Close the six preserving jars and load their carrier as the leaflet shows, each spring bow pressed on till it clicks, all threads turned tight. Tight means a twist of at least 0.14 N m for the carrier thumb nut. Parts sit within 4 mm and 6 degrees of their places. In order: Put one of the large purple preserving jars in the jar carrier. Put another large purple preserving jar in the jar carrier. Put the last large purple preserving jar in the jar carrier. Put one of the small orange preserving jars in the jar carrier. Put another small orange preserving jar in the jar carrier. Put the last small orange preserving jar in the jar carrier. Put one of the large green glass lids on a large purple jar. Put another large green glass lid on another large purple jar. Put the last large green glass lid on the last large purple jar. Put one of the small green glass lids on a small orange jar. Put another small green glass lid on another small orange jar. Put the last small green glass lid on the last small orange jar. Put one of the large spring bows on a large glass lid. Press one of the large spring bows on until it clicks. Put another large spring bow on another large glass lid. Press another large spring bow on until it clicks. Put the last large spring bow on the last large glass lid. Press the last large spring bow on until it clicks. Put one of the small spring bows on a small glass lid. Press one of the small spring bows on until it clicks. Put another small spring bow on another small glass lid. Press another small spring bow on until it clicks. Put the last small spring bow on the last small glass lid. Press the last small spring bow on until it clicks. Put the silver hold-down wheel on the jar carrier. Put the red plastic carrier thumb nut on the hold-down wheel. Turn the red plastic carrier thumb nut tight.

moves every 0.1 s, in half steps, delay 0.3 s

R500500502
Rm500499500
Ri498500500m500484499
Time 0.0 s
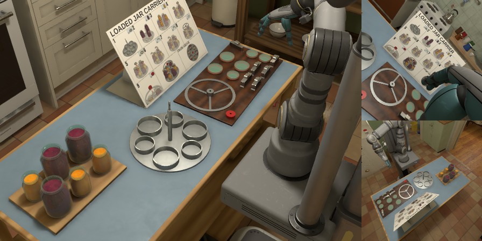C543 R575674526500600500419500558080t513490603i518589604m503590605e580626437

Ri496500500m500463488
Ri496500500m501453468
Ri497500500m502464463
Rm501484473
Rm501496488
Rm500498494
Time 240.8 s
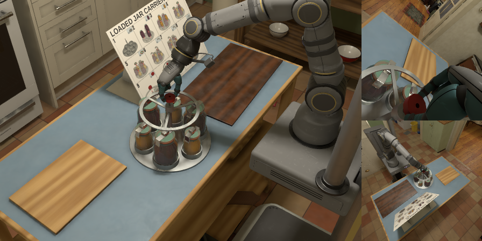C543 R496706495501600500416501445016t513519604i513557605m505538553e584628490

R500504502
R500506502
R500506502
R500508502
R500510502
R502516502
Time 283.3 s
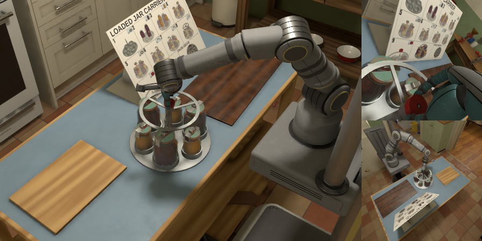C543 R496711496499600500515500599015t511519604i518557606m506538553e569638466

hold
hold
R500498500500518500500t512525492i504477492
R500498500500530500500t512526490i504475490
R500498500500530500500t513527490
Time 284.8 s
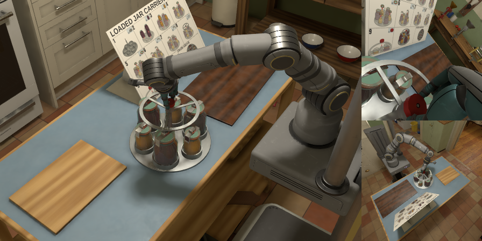C543 R496711496500600500541500591016t509519604i513557606m506538553e563643466

Rt501497500i501502500
R502484500500498500500t502492500i500508500m500499503
R504458501t503489500i499515499m500499506
R520432501500490500500t502486500i498516499m500498506
R543418498500478500500t501486500i498513499m500500505
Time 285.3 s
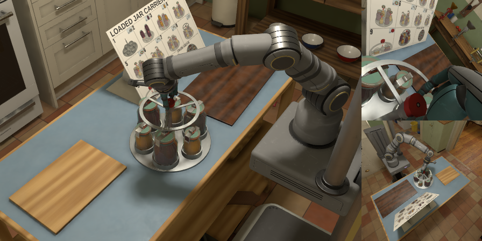C543 R496711495500600500540500592021t509516604i515561606m506538553e563642465

R567416496500466500500t501491500m499500504
R580422492500458500500
R578436491500458500500m500500502
R568452494500464498500
R547468497500474498500
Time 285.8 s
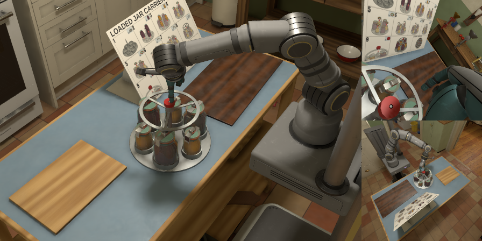C543 R502698494500600500528500596047t512499604i513580605m505536561e572635467

R528482500500484498500
R512492500
hold
hold
hold
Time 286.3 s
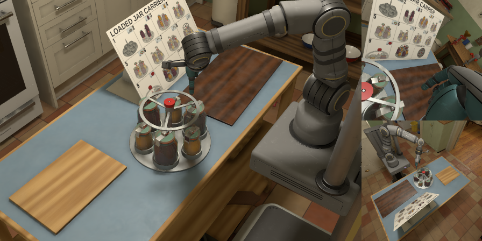C543 R513690493500600500508500600047t513498604i513580605m505536562e590626475

hold
hold
R499500504
hold
hold
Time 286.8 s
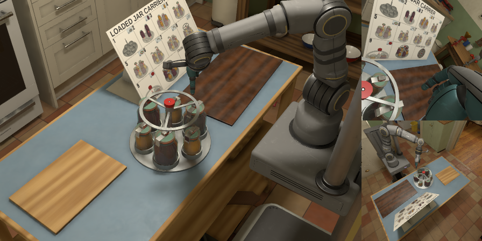C543 R513690493500600500507500600047t513498604i513580605m505536562e590626476

hold
hold
hold
hold
hold
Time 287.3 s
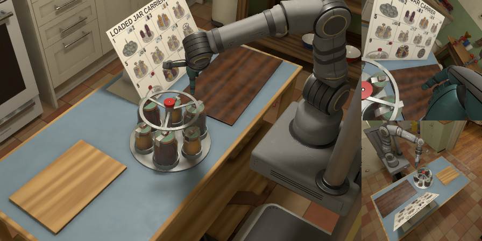C543 R513690493500600500508500600047t513498604i513580605m505536562e590626476

done
